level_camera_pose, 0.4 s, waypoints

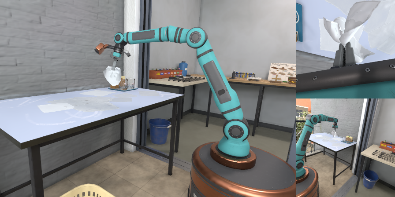R -260 65 1374, -25 97 -2, 7 0 -100, 3. Base. Camera 1015, 1 20 98, 100 -4 0
R435516593475597498507500400003 B500500500

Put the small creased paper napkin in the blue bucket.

R435516593475597498507500400005 B486464500
